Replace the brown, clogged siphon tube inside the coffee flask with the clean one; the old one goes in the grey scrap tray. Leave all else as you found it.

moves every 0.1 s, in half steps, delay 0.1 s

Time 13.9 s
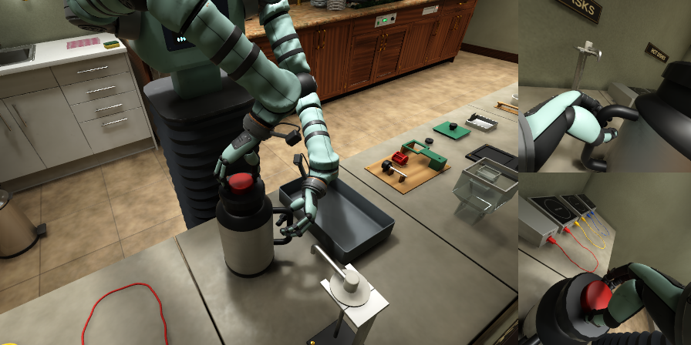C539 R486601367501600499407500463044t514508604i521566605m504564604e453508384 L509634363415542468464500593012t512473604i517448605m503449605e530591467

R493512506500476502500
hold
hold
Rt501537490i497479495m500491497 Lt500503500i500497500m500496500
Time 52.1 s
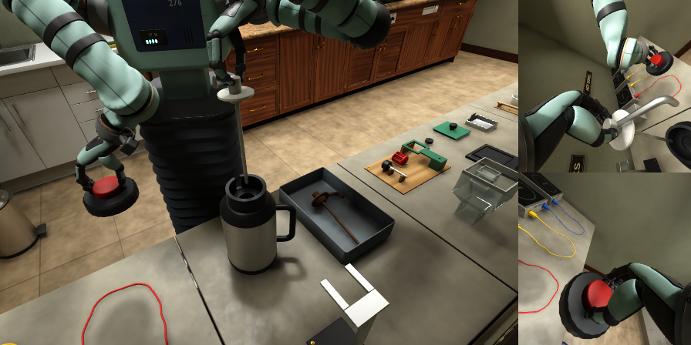C539 R421592358499600500401499488044t516511605i519569605m502567605e397499390 L488545369512596474563514577015t513474604i518446605m503446604e559538422

L499562504509500502500e497552513
L499576502507500502500
Rt505544482 L499586502504500501500
L499590504
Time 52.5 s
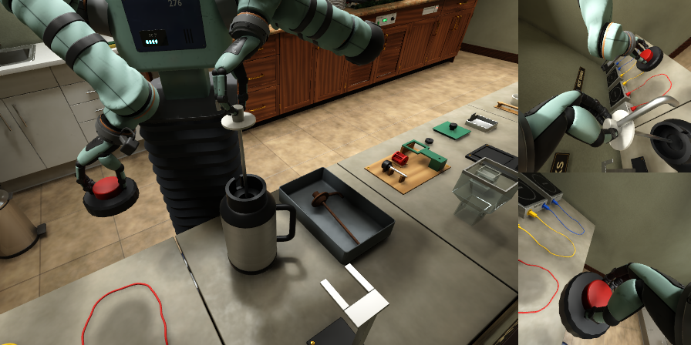C539 R421592358499600500401499488044t516511605i519569605m502567605e397500390 L488560369510597479562510578015t513474604i518446605m503446604e558548425

L497590505500500500500e489576538
L497590503e483574539
L499590502e484566541
L499588502
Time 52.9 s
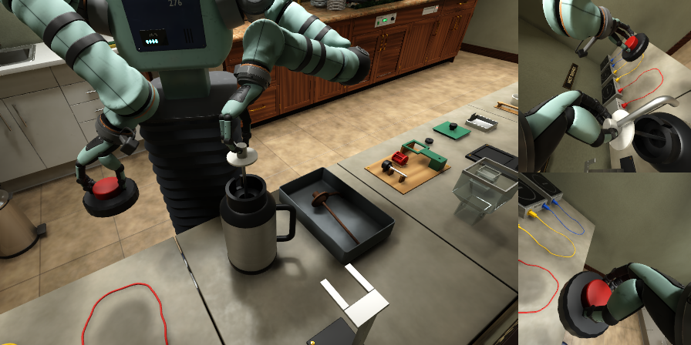C539 R421591358499600500401499488044t519511605i519569605m502566605e397499390 L488584369510597480562510578015t513474604i518446605m503446604e555567436

Rt501543483i497471492 L497576503
L497560503
L499542502
L499528502
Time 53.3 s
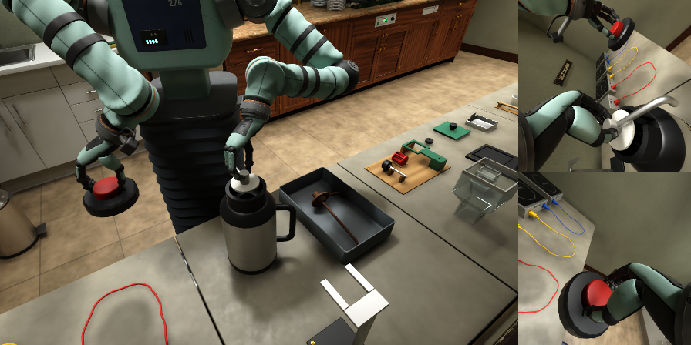C539 R421592358499600500401499488044t520511604i515569605m502566605e397500390 L488598370510597480562510578015t513474604i518446605m503446604e553575442

L499524502
L497524503
L497522503
L499522502
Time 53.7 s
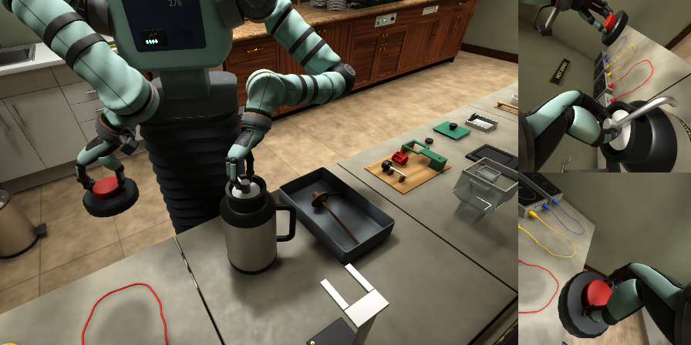C539 R421592358499600500401499488043t520511604i515569605m501566605e397500390 L488604370510597480562510578015t513474604i518446605m503446604e552578445

L499522502
Rt499543483 L499520502
hold
L497500503
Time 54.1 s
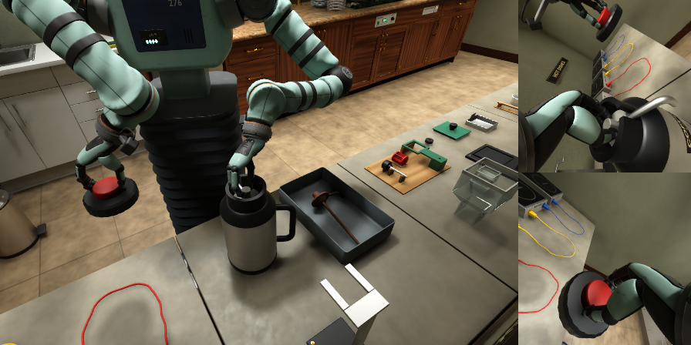C539 R421592358499600500401499488043t520511604i515569605m501566605e397500390 L488608370510597480562510578015t513474604i518446605m503446604e551579446

hold
Rt498543483
Lt500490497i500507498m500503500
Lt500496499i500502499m500501500
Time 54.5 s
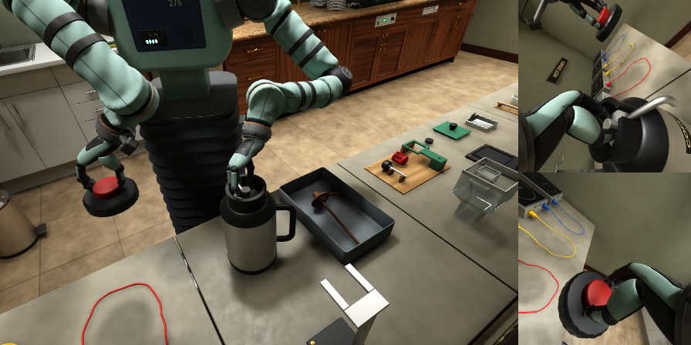C539 R421592358499600500401499488044t519511604i515569605m501566605e397500390 L488608370510597480562510578015t513474604i518446605m503446604e551579446

Lt500501500i500499500m500499500
Lt500501500i500499500
L498498500t500502500i500498500m500498500
Rt498544483m502485495 Lt500502500i500498500m500497500
Lt500502500i500498500
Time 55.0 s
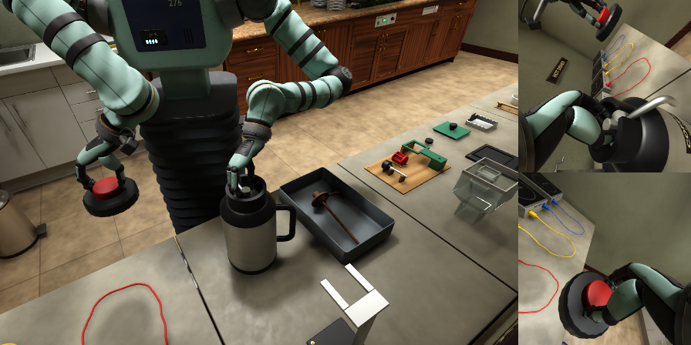C539 R421592358499600500401499488044t519511604i515569605m501566605e398500390 L488609370510597480562510578020t513476604i518444605m503444605e551579446

Li500499500m500499500
Lt500502500i500499500
Lt500502500
L499494502i500499500m500499500
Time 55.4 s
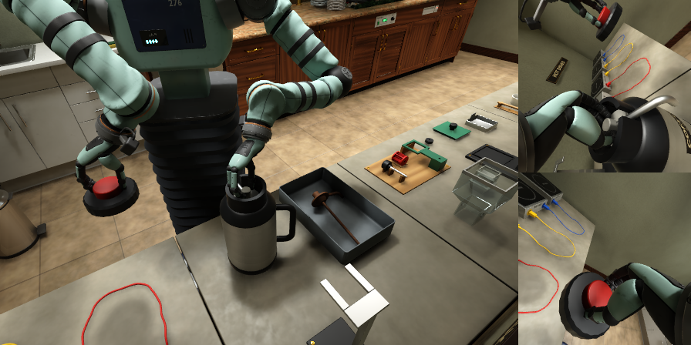C539 R421592358499600500401499488044t516511605i515569605m502567605e397500390 L488609370510597480562510578023t513478604i518443605m503442605e551579446

hold
L499492502
L499484502
L499474502
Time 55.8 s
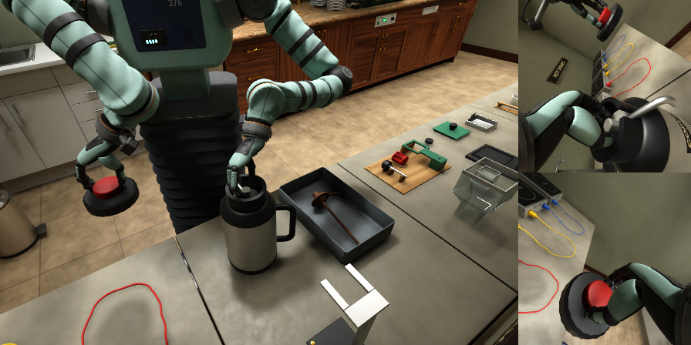C539 R421592358499600500401499488044t516511605i515569605m502567605e397500390 L488607370510597480562510578025t512479604i518442605m503442605e551579446

L496460501
L497450503
L499448502e505482480
L499452502
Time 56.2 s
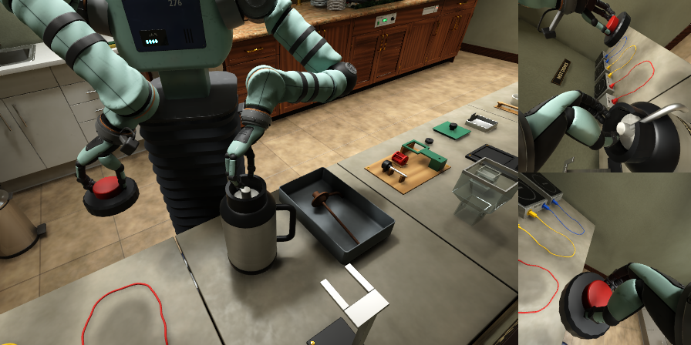C539 R421592358499600500401499488044t516511605i515569605m502567605e397500390 L488599370510597480562510578025t512479604i518442605m503441605e552576443

L498468500
hold
L497496503
hold
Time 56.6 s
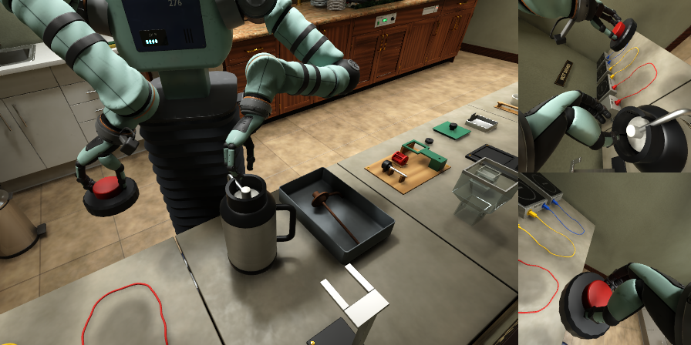C539 R421592358499600500401499488044t516511605i515569605m502567605e397500390 L488594370510597480562510578025t512479604i518442605m503441605e553573441

B500500501
B500501508
B499504520
B499507535
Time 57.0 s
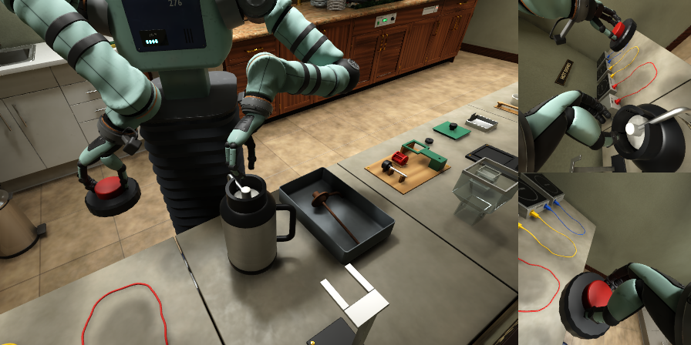C539 R424592357499600500401500485044t516511605i515569605m502567605e401500389 L491594371511597480560510580025t512479604i518442605m503441605e555573444

B498509548
B497511559
B497512566
B497513571
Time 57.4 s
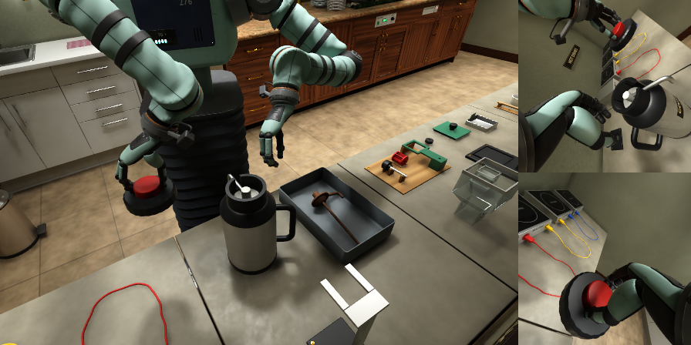C539 R445592358499600500404499471044t516511605i515569605m502567605e413499386 L509594381513597482548510587025t512479604i518442605m503441605e560573459

B497513571
L496496501 B497513569
B497512564
B498510556
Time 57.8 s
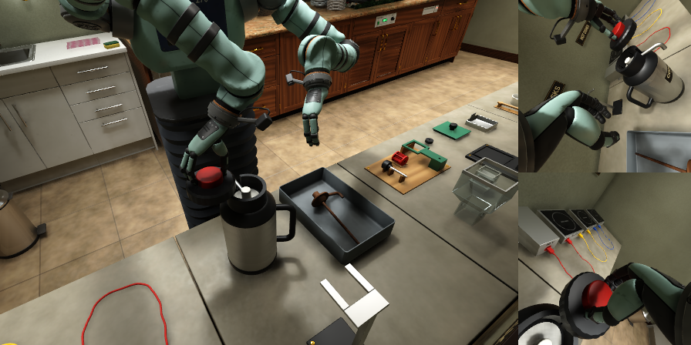C539 R475592364499600500413499451044t516511605i515569605m502567605e438499385 L532594400517597485528510595025t512479604i518442605m503441605e565573487

B498508545
B499506532
B499503517
hold
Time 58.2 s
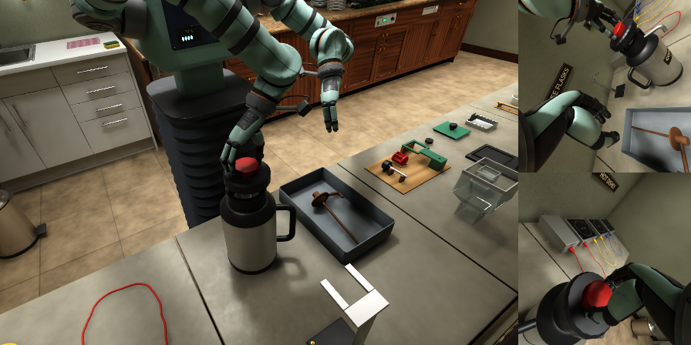C539 R491591370499600500420499440044t516511605i515569605m502567605e454500387 L544594414518597487516510598025t512479604i518442605m503441605e565573507

hold
hold
Rt502544483m502483495
hold
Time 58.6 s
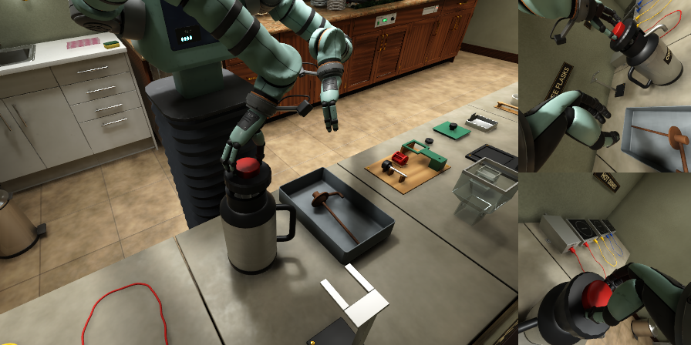C539 R490592370499600500420499441044t516511605i515569605m502567605e454500387 L543594413519597487516510598025t512479604i518442605m503441605e565573507

hold
hold
hold
hold
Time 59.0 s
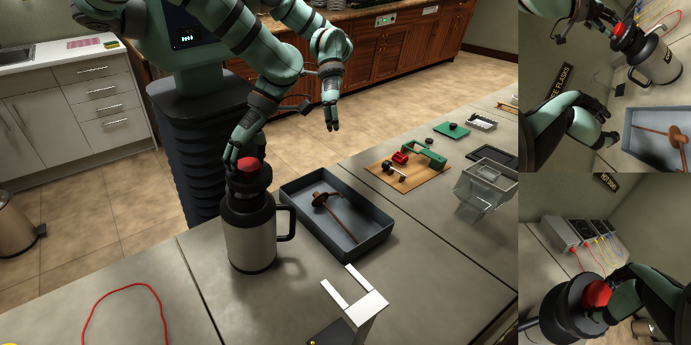C539 R491592370499600500420499441044t517511605i515569605m502567605e454500387 L544594414519597487516510598025t512479604i518442605m503441605e565573507

hold
hold
hold
hold
hold
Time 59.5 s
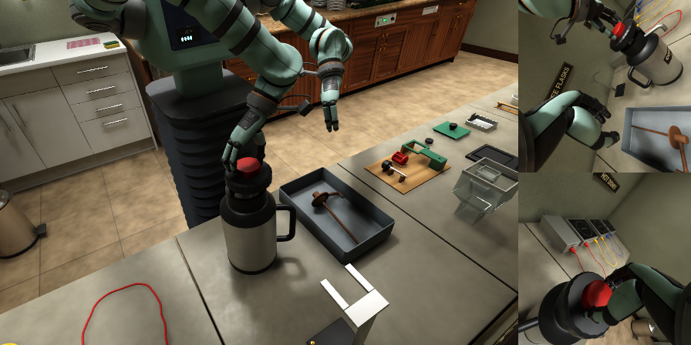C539 R491592370499600500420499441044t517511605i515569605m502567605e454500387 L543594413519597487516510598025t512479604i518442605m503441605e565573507

R489508499 L495502495500498506500t500503500i500497500m500497500
R483520496 L490508486497494513500t500509500i500491500m500492500
R484522496 L488516478497492521500t500514500i500486500m500486500
R491520498500500498500 L485520473497490528500t500518500i500483500m500483500
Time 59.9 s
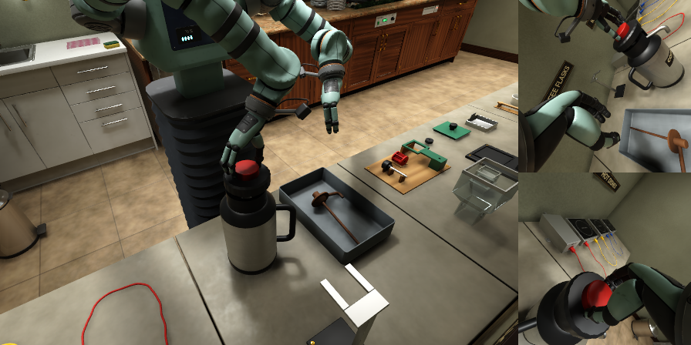C539 R489595369499600500420499441044t517511605i515569605m502567605e454502386 L542596411512598486512512599035t512484604i518437605m503437605e564576506

R496520501 L484524469496488532500t500519500i500482500m500482500
R496518501 L484526469494486533500
R496512501 L484524469494486533500
R496508501 L484524469496488532500
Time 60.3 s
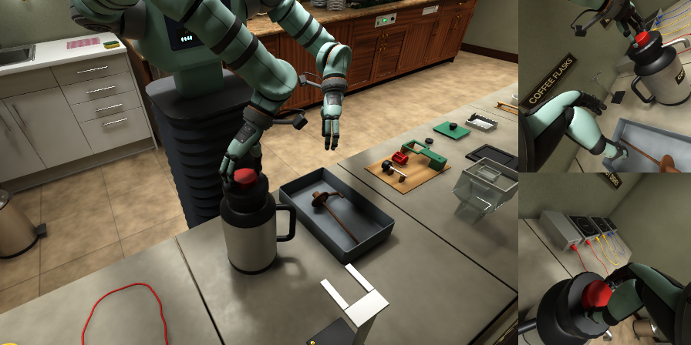C539 R489600369500600500420500441044t517511605i515569605m502567605e454505385 L539602404490598484499516599074t512504604i518417605m503418605e558582504

R496508501 L484526469496488532500
R496510499502504500500 L483526467494486533500
R496512499502520500500 L483528467496486532500
R498512500500542502500 L483528467496488532500
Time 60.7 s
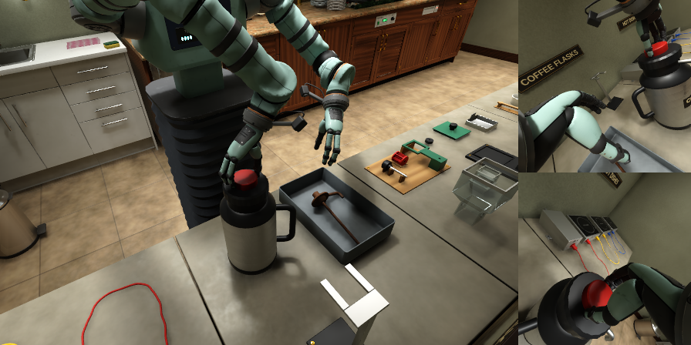C539 R489600369501600500418501443044t517511605i516569605m502567605e454506385 L535608397467592478485518597076t512505604i518416605m503416605e552587500

R498512499500570502500m502484496 L485526467494488533500
R498512499500592500500 L485528467496486532500
R498512499500602500500 L483528467496486532500
R498512499502604500500 L483528467496486532500
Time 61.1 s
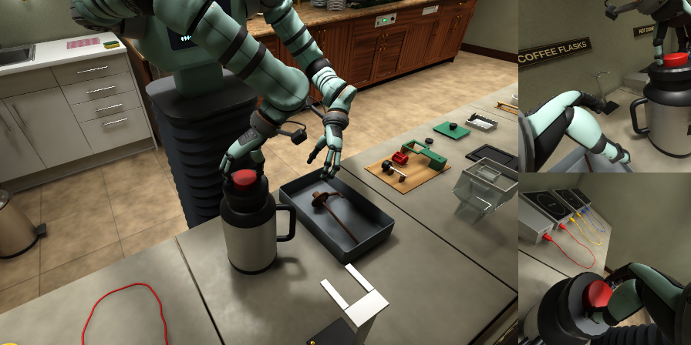C539 R489600369500600499401500486044t516511605i516569605m503567605e455512384 L532614391450582473474516595076t512505604i518416605m503416605e548591498

R496512499502606500500 L481528468496486532500e462520481
R496512499500606500500 L481528468496486532500e462520479
R496512499500604500500 L481528468494488533500
R495512497500604500500 L481528468496488532500
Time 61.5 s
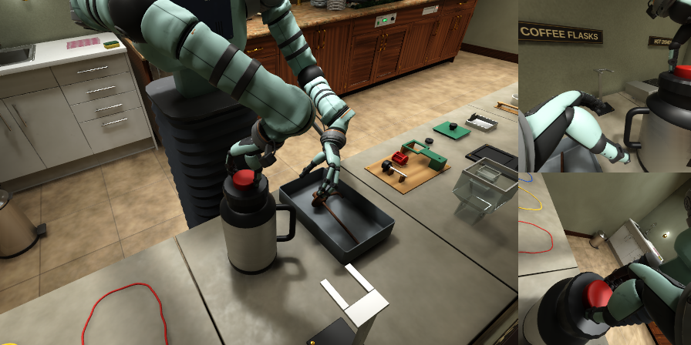C539 R489600369500600500427500568044t516511605i516569605m503567605e448522377 L527621383433564463460509591076t512505604i518416605m503416605e539595492

R493512498500606500500 L484526469495486530500
R493512498500606500500 L484526471497488528500
R493512498502606500500 L486520479497490521500
R493512498501606498500 L490512486498494515500
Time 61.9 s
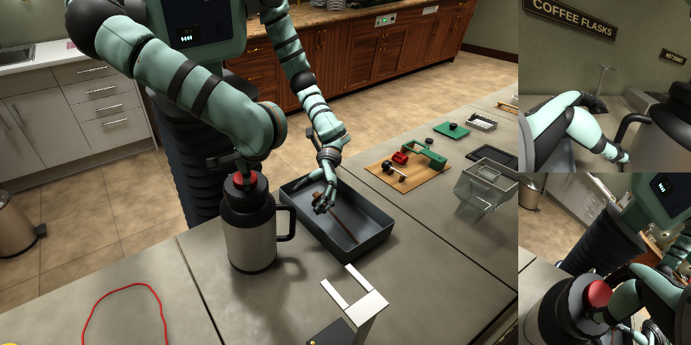C539 R489600369500600499497501600044t515511605i516569605m503567605e431523368 L524626376423546455451502587076t512505604i518416605m503416605e532597487

R494512500500606500500 L494504493
R494512500500606500500e421480483
R494512500500604500500
R494512500502604500500 L500498500
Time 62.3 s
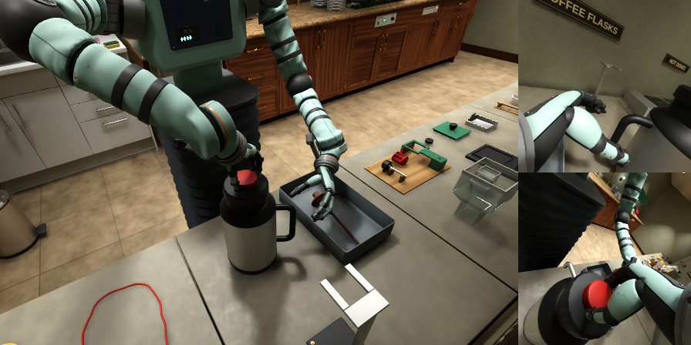C539 R489600369500600499561501579044t515511605i516569605m503567605e416520364 L523627375422542454449500586076t512505604i518416605m503416605e531597485

R495514503502606500500
R497514505502606500500
R498512507504604499500e606402551
R497510503502604500500e605434554
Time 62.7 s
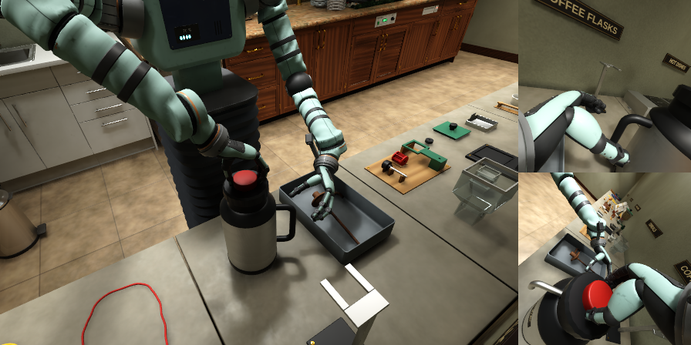C539 R489600369501600500599499512044t514511604i516569605m503567605e417503367 L523627375422543454449500586076t512505604i518416605m503416605e531597485

R496510501499606502500e581472541
R496510499499606502500e553500521
R494512500500606500500e534526504
R494512501500602500500e522546490
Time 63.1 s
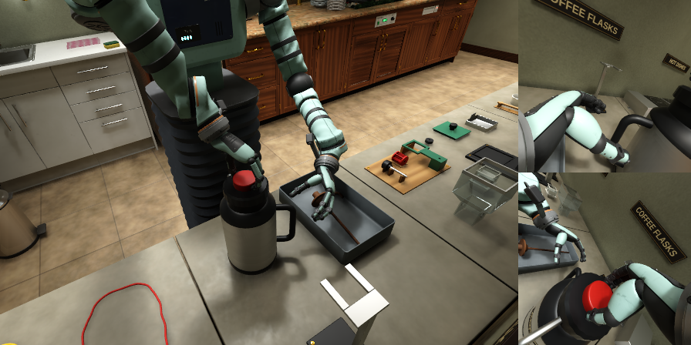C539 R489600369501600500579499438045t513511604i516569605m503567605e434493377 L523627375422542454449500586076t512505604i518416605m503416605e531597485

R494512501500586502500e513552484
R494512501500564502500e506552484
R495510503500536502500e503538489
Re503518495
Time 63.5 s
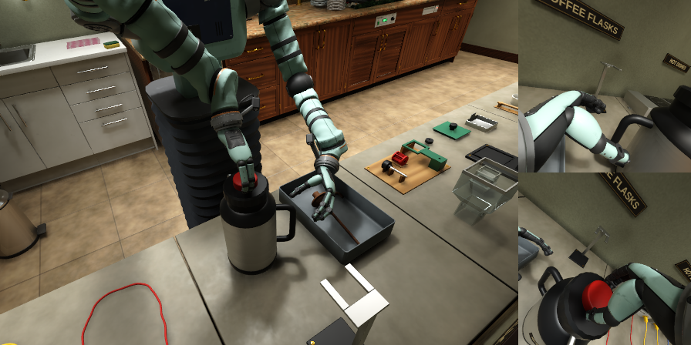C539 R488601369500600500526500404044t514511604i516569605m503567605e437500375 L523628375422542454449500586076t512505604i518416605m503416605e531597485

hold
hold
hold
hold
L500498498
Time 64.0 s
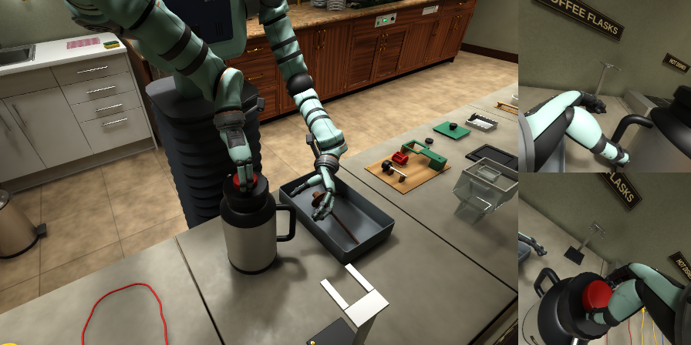C539 R488601369500600500522500402044t514511604i516569605m503567605e437502374 L523628375422542454449500586076t512505604i518416605m503416605e531597486

L501498498
hold
hold
hold
Rt501524495i501485498m500491498e496514493
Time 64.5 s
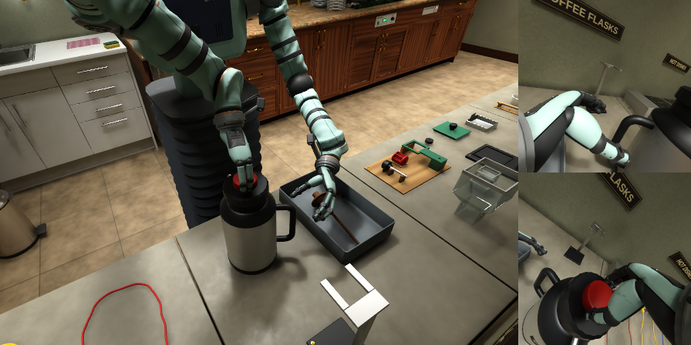C539 R488601369500600500522500402044t514511604i516569605m503567605e437502374 L524628374422542454449500586076t512505604i518416605m503416605e531597485

R494506501t500499500i500499500m500499500
R494500501i500501500m500501500e489514490 L498498500
R497492503t500499500i499501500m500502500e485510489
R497474503t500499500i499502500m500502500
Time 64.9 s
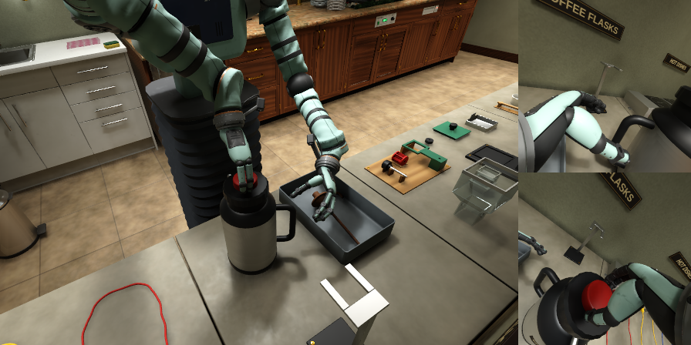C539 R488600369500600500521500402049t515508604i517570605m503569605e435503373 L524628374422542454449500586076t512505604i518416605m503416605e531597485

R499460502500496498500t500498500i499502500m500502500
R499470502500480498500t499491499i500508500m500508500
R499488502500460500500t499489499i501513500m500513500
R498496500500432500500t499486500i501512500m500517500
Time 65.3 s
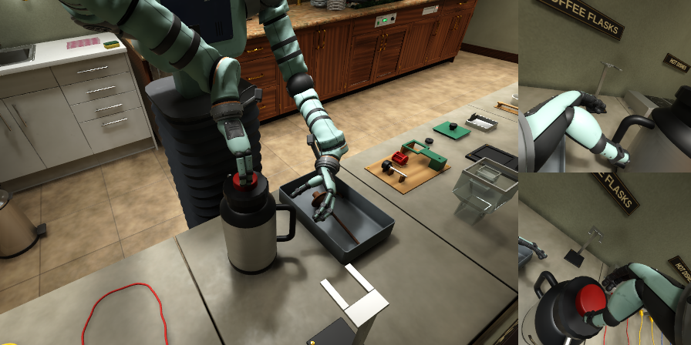C539 R488595369500600500528500404054t515505604i516574605m503572605e431500372 L523628374422542454449500586076t512505604i518416605m503416605e531597485

R498498499500408500500t499491500i501510499m500511500e422508477
R498500499500398500500i501504500m500504500
R498498500500394500500t499500500i501500500e449490495
R499496502502394500500
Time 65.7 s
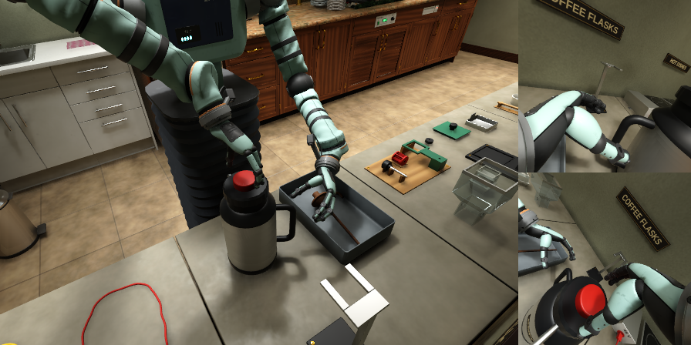C539 R488595369499600500579500438080t513492604i517588605m503587605e417502368 L523628374422543454449500586076t512505604i518416605m503416605e531597485

R501496504501396498500
R503496503500396498500e553468521
R500496502500396500500
R499496502500396502500e545516505
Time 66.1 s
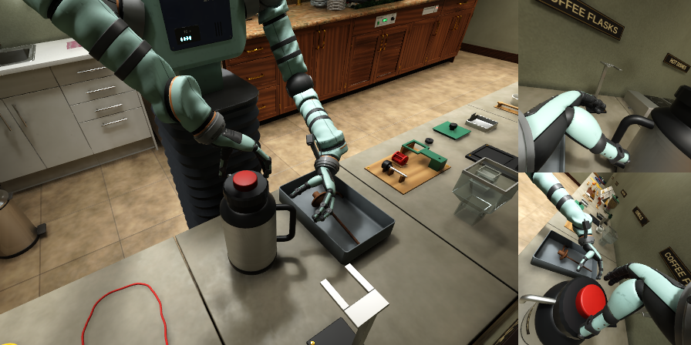C539 R489595369501600499599499513080t512493604i518586605m503586605e420495371 L523628374422543454449500586076t512505604i518416605m503416605e531597485

R499498502500396502500e526548489
R496498501500396502500e523566484
R494498500500396502500
R494500500500398502500
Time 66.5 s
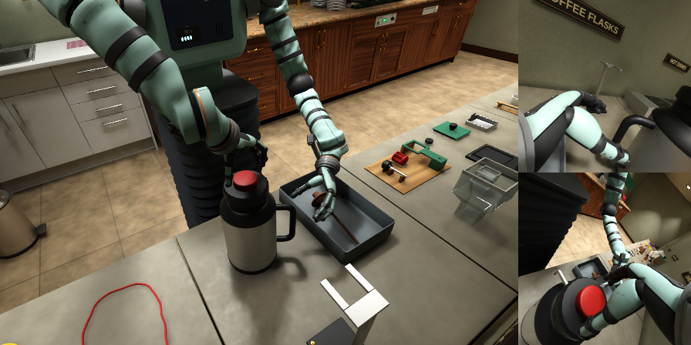C539 R489595369501600500560500580080t512493604i518586605m503586605e427503370 L524628374422543454449500586076t512505604i518416605m503416605e531597485

R499498504500398500500
R501496506500396500500e568542524
R500496506499396502500
R499498504499398502500
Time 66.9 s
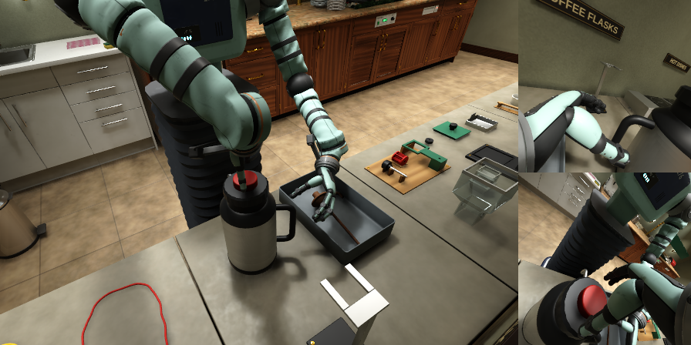C539 R488595368501600500486500599080t512493604i518586605m503586605e440512373 L523628374422543454449500586076t512505604i518416605m503416605e531597485

R499498504498396500500e557512535
R497496505500396500500
R497496503500396500500
R497498503498394500500
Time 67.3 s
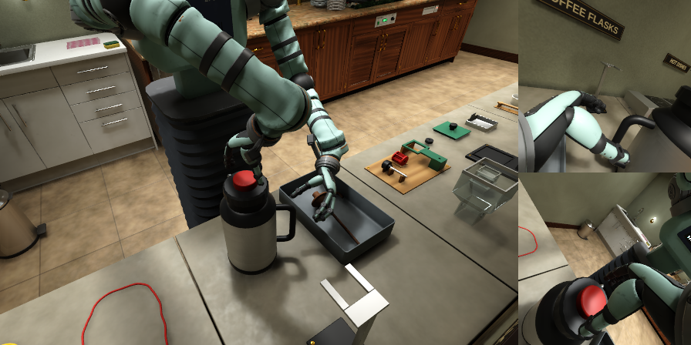C539 R488595369501600501420500560080t512493604i518586605m503586605e451514380 L524628374422542454449500586076t512505604i518416605m503416605e531597485

R499498502498394500500
R497496503498396500500
R497496503498400500500
R497496503500418500500
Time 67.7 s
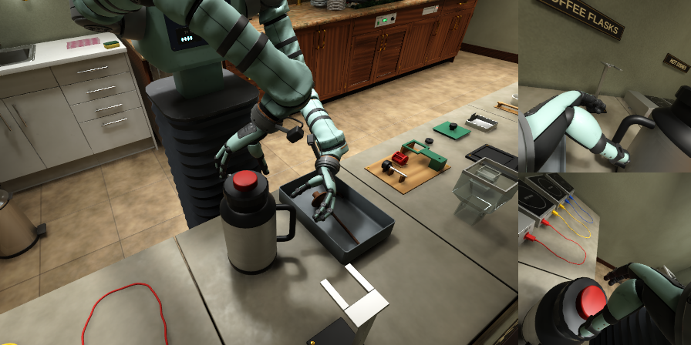C539 R488595369500600500403500475080t512493604i518586605m503586605e456503387 L524628374422542454449500586076t512505604i518416605m503416605e531597485

R496498501500440500500
R498498500500466500500
hold
hold
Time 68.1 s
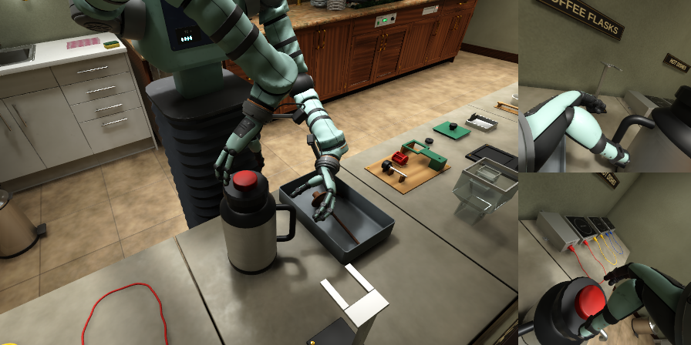C539 R488595369500600500420500440080t512493604i518586605m503586605e455499388 L524628374422542454449500586076t512505604i518416605m503416605e531597485

R496510501t500504500i500496500m500497500 L483504492t500496500i500504500m500503500
R496522501t500509500i500490500m500492500 L465512484t500491500i500509500m500509500e487498481
R498522500500502498500t500513500i500487500m500488500 L455518478t500487500i500513500m500513500e487496474
R498516499t500512500i500487500m500488500 L455520477500498500500t500488500i500512500m500513500e482496471
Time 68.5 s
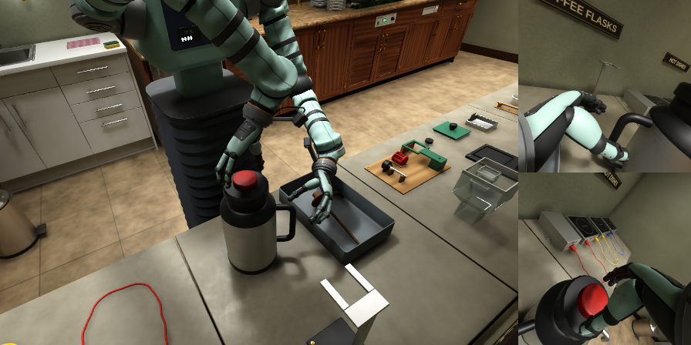C539 R488598369500600500419500441072t513497605i518581605m503583605e456501388 L520629372422542454449500586069t512502604i518421605m503420605e530597483

Rt500512500i500487500m500488500 L464514480t500488500i500512500m500512500
R497500503t500513500i500488500m500488500 L479508489t500488500i500512500m500512500
Rt500501500i500499500m500489500 L489502497t500488500i500512500m500512500
Rt501517498i499491499m500498499 Lt500490500i500512500m500512500
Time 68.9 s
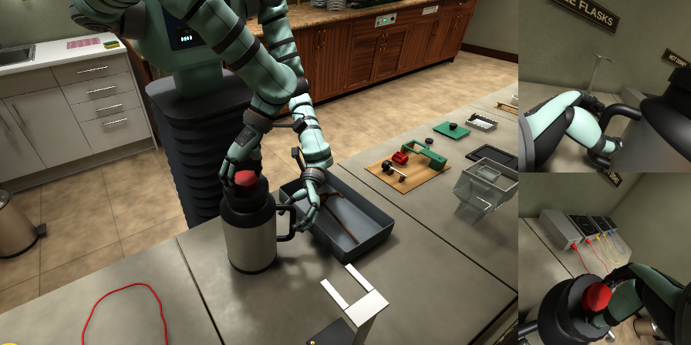C539 R488600369500600500419500441048t513508605i518568605m503568605e456503387 L513633368422542453448500585039t512487604i518436605m503435605e526597479

Rt502534492i499480496m501494498 Lt500490500i500505500m500505500
Rt504546484i499471492m501489496 Lt500497500i500505500m500505500
R496504501 Lt500496500i500502500
R496508501t504545483i499468490m500485496 Lt501496499i500504499
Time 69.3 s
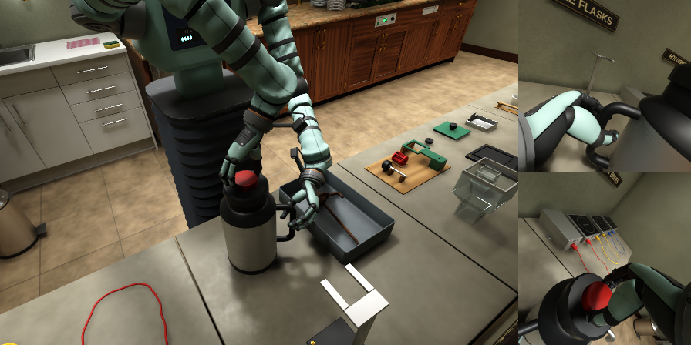C539 R489600369500600500419500441045t513510605i518568605m503568605e456503387 L513633368422542453448500585018t512476605i518446605m503446605e526597479

R496512501 Lt502484495i499511496m501506498
R496516499500502500500 Lt500499500i499500500m501500500
R496516499502518501500i497469491 Li500497501m500499500
R496514499502540501500
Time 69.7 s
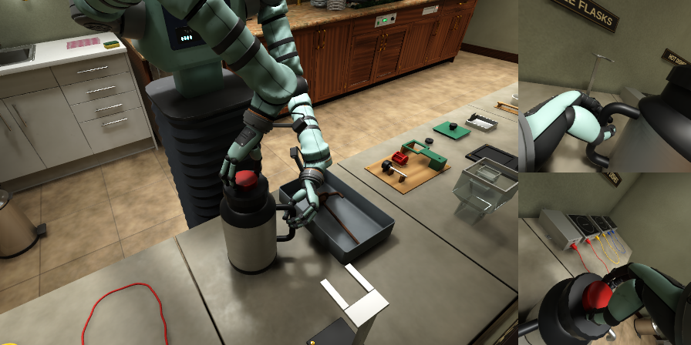C539 R489600369501600499417500444044t513510605i520567605m503567605e457505387 L513633368423542453448500585006t513469603i517452604m504449604e526597478

R496514499500568500500
R496516501500592500500
R496514501502602500500
R496514501502604500500
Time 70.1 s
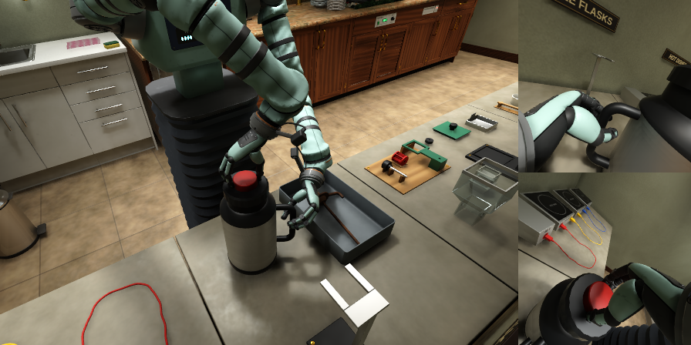C539 R489601369501600499400501496044t511511604i518568605m502567605e457513385 L513633368423542453448500585014t512474604i518448605m503447605e526597478

R497516503502604500500
R497516503502604500500
R497516503502604500500
R496516501502604500500
